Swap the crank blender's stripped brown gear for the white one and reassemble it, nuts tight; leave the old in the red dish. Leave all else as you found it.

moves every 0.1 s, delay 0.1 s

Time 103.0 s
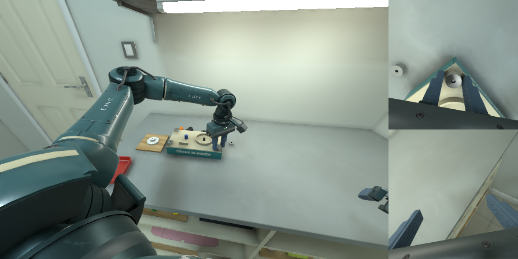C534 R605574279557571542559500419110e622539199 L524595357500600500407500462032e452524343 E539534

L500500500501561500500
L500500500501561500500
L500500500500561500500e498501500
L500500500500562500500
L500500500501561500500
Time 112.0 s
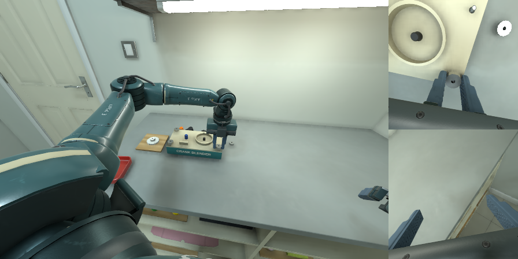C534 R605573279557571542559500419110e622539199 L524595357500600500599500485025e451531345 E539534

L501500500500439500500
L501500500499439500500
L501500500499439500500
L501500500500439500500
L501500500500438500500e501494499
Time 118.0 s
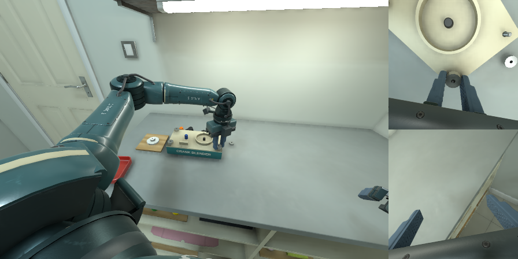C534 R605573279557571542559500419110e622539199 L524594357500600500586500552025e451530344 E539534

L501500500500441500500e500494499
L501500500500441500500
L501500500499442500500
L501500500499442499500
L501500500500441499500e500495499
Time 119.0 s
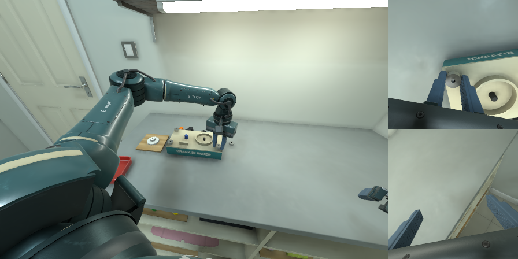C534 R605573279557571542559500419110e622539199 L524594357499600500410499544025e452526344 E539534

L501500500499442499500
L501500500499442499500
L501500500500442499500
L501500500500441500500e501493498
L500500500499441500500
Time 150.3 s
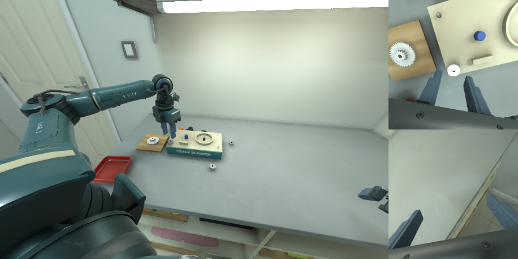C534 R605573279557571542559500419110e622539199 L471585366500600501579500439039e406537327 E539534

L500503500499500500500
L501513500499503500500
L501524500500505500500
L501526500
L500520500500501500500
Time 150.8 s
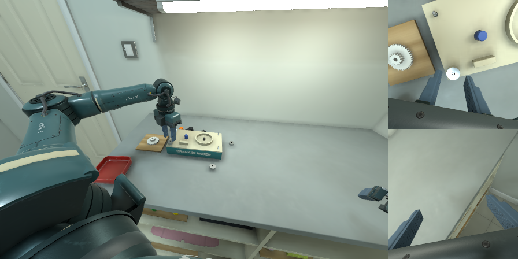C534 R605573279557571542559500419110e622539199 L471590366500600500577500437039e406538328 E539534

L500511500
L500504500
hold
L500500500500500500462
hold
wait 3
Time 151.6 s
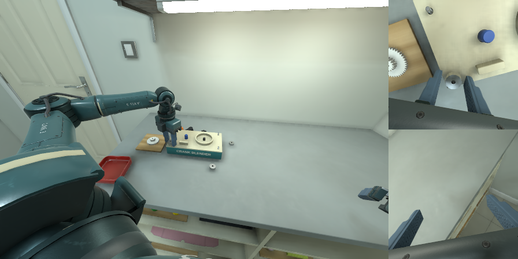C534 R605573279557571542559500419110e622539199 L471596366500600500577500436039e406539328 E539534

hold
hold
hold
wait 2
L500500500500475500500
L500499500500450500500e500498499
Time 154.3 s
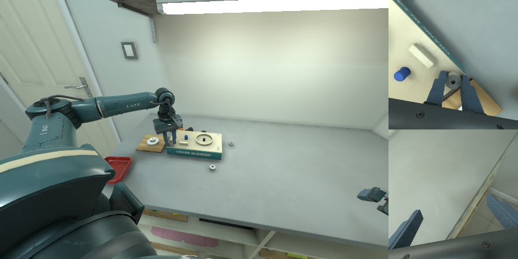C534 R605574279557571542559500419110e622539199 L471596365500600500414500448025e406540328 E539534

L500499501500463500507
L500500500499486500500
hold
L500501500500504500500
L499500500500525500500
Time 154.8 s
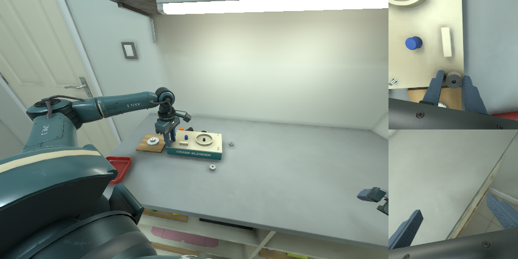C534 R605574279557571542559500419110e622539199 L471596366500600499455499411032e406541328 E539534

L499500500500548500500
L500500500501559500500
L500500500501561500500
L500500500500561500500
L500500500500562500500
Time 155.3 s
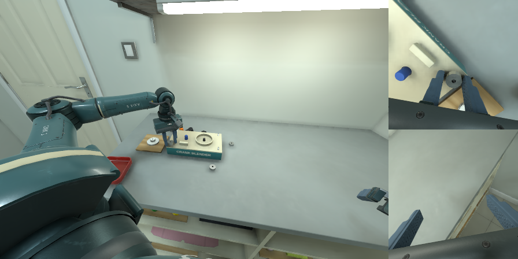C534 R605574279557571542559500419110e622539199 L471596366500600500405500470032e406541328 E539534

L501500500500561500500
L500500500500561500500
L500500500501562499500
L500500500501562499500
L500500500500561500500
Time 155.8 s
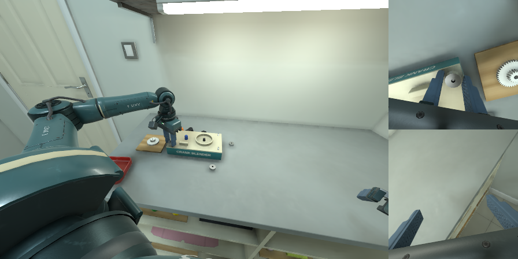C534 R605574279557571542559500419110e622539199 L471596366500600500432500573032e406542328 E539534

L500500500500562501500
L500500500500562500500
L500500500501561500500
L500500500501562500500
L500500500500562500500
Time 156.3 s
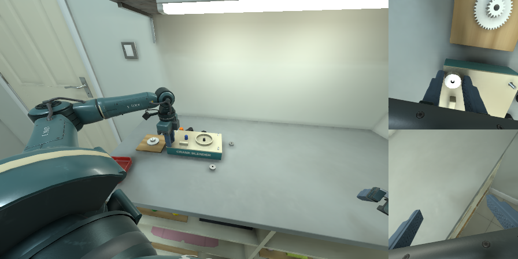C534 R605574279557571542559500419110e622539199 L471596366500600500536500593032e406542328 E539534

L500500500500562500500
L500500500500561500500
L500500500500562500500
L500500500500561500500
L500500500500561500500
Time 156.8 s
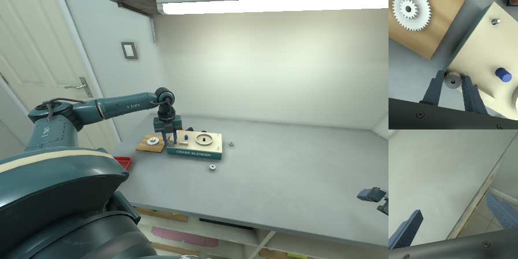C534 R605574279557571542559500419110e622539199 L471596366500600500600500507032e406543328 E539534

L500500500501558500468
L500500500501536500500
L500500500500514500500
hold
L500500500500496500500
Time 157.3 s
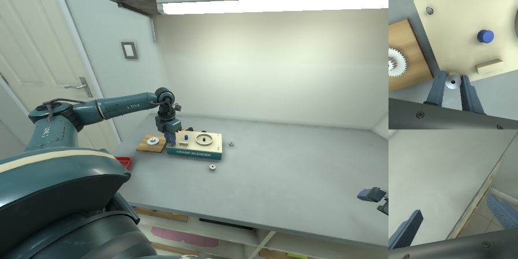C534 R605574279557571542559500419110e622539199 L471596366500600500577500436025e406543328 E539534

L500500500500475500500
L500500500500452500500
L500500500499441500500
L500500500499439500500
L500500500499438500500
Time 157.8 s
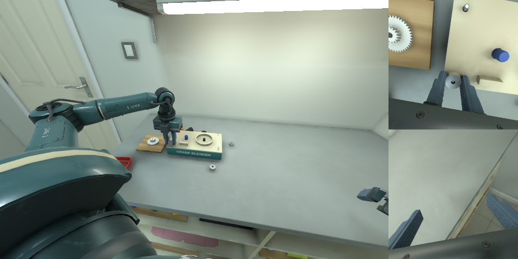C534 R605574279557571542559500419110e622539199 L471596366500600500597500476025e406543328 E539534

L500500500500439500500
L500500500500439500500
L501500500499439500500
L501500500499438500500
L501500500500438500500
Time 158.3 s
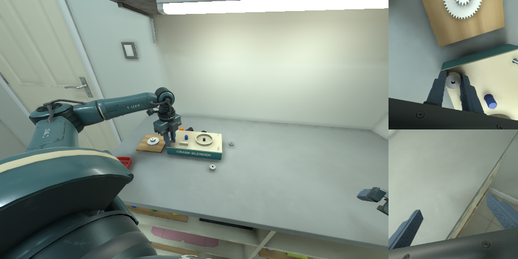C534 R605574279557571542559500419110e622539199 L471596366500600500554500584025e406544328 E539534

L501500500500438500500
L501500501500439500500
L501500501500439500500
L501500501499438499500
L501500501500438499500
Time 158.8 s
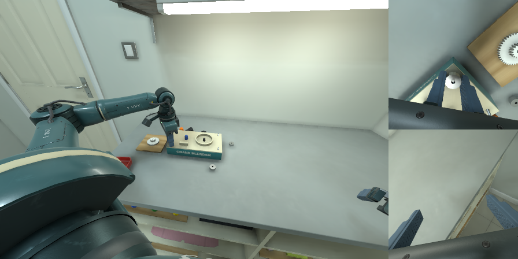C534 R605574279557571542559500419110e622539199 L471596366499600500448500586025e406544328 E539534

L501500501500438500500
L501500502500438500500
L501500502500438500500
L500500502500438500500
L500500502500439500500
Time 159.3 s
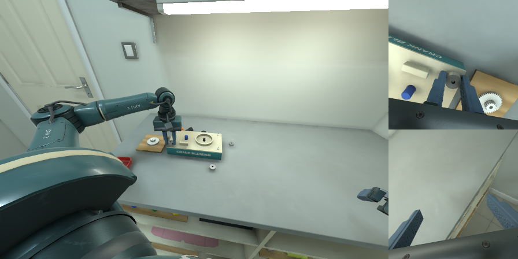C534 R605574279557571542559500419110e622539199 L471596365499600500401499490025e406544328 E539534

L500500502500438500500
L500500502500443500500
L500500501500463500500
L500500501500485500500
hold
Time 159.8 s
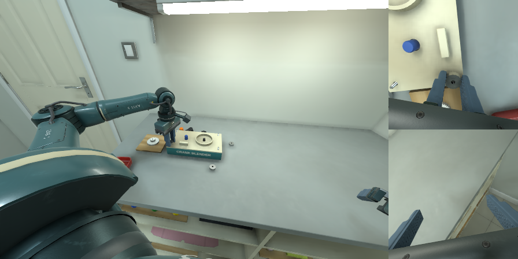C534 R605574279557571542559500419110e622539199 L471596366500600500453500412025e406545328 E539534

hold
L499500501500501500510
L499500501500501500507
hold
hold
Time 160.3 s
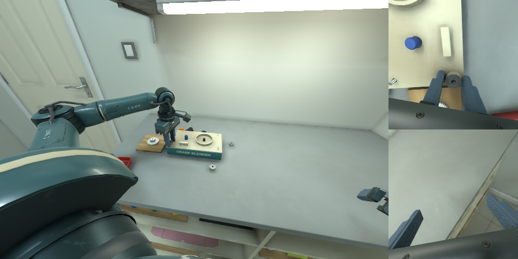C534 R605574279557571542559500419110e622539199 L471596366500600500455500411032e406545328 E539534

L501500500500504500500
L501500500500525500500
L500500500500547500500
L499500500500559500500
L500500500500561500500
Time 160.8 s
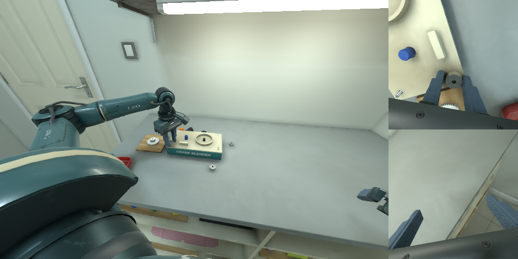C534 R605574279557571542559500419110e622539199 L471596366500600500427500432032e407545328 E539534

L500500500500562500500
L500500500500561500500
L500500500501561499500
L500500500501562499500
L500500500500562500500
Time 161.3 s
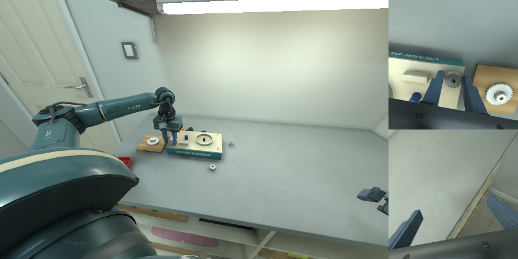C534 R605574279557571542559500419110e622539199 L471596366500600500407500536032e406545328 E539534

L500500500500562500500
L500500500501562500500
L500500500501561500500
L500500500500561500500e500498501
L500500500500562500500
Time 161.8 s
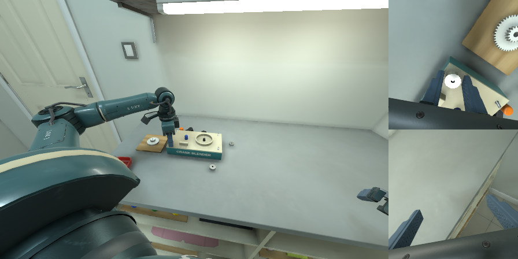C534 R605574279557571542559500419110e622539199 L471596366500600500492500600032e406546328 E539534

L500499500501561500500
L500500500501561500500
L500500500500561500500
L500500500500561500500
L500500500500562500500
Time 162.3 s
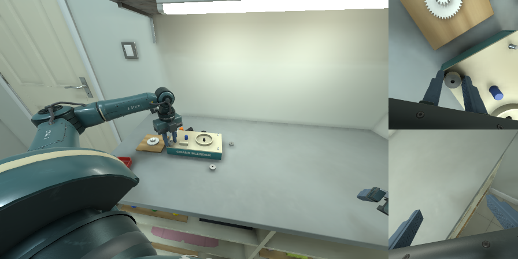C534 R605574279557571542559500419110e622539199 L471596366500600500586500551032e406545328 E539534

L500500500501562500500
L500500500501562500500
L500500500500558500468
L500500500500536500500
L500500500500514500500
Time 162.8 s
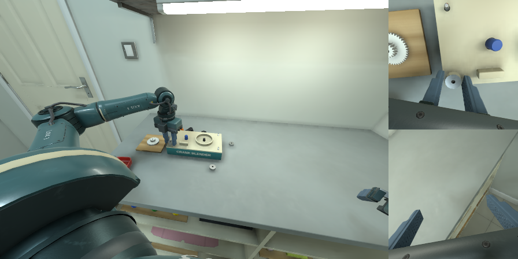C534 R605574279557571542559500419110e622539199 L471596366500600500584500446030e406546328 E539534

hold
L500500500500496501500
L500500500500475501500e499496501
L500500500500453500500
L500500500500441500500
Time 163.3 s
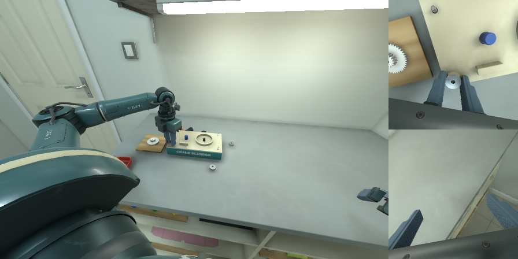C534 R605574279557571542559500419110e622539199 L471596366500600500580500441025e407545328 E539534

L500500500500439500500
L500500500499439500500
L500500500499439500500
L500500500499439500500
L501500500500438500500
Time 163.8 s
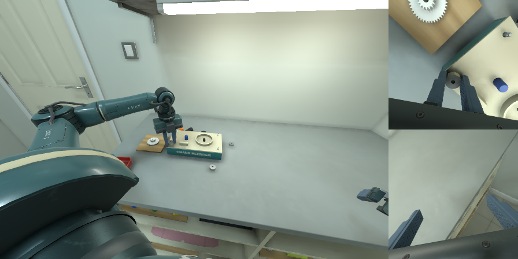C534 R605574279557571542559500419110e622539199 L471596366500600500591500542025e406545328 E539534

L501500500500438500500
L501500500499438500500
L501500500499438500500
L501500501499438500500
L501500501500439500500
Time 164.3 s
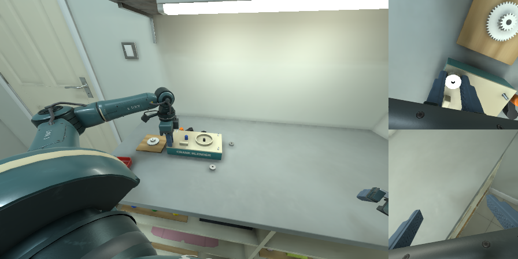C534 R605574279557571542559500419110e622539199 L471596366500600500490500600025e406545328 E539534

L501500501500439500500
L501500501500438499500
L501500501500438499500e499496501
L501500502500438500500
L501500502500439500500
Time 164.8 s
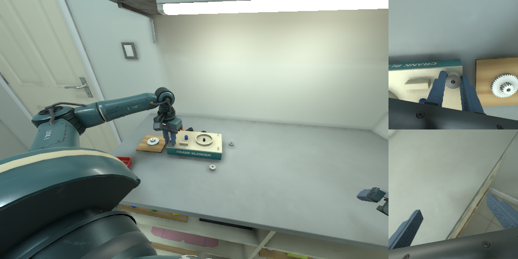C534 R605574279557571542559500419110e622539199 L471596365500600500406500534025e406545328 E539534

L500500502500438500500
L500500502500438500500
L500500502500438500500
L500500502500442500510
L500500501500463500508
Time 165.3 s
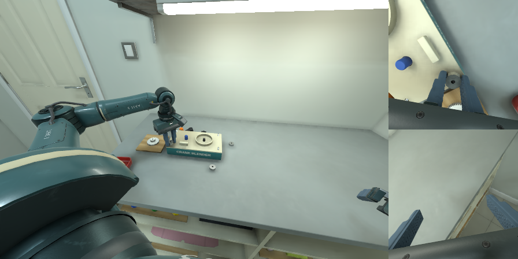C534 R605574279557571542559500419110e622539199 L471596365500600500428499430025e406545328 E539534

hold
L500500500500498500500
L500500500500504500500
L500500500500525500500
L500500500500548500500
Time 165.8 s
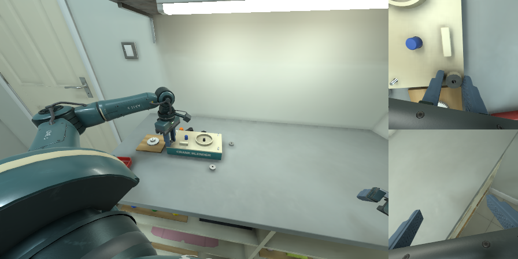C534 R605574279557571542559500419110e622539199 L471596366500600500454500411033e406545328 E539534

L500500500500559500500
L500500500500561500500
L500500500501562500500
L500500500501561500500
L500500500500562500500
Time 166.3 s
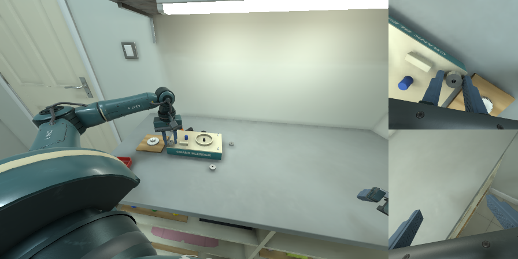C534 R605574279557571542559500419110e622539199 L471596366500600500400500492033e407546328 E539534

L500500500500561500500e499496501
L500500500500561499500
L500499500500561499500
L499500500501561500500
L500500500501562500500
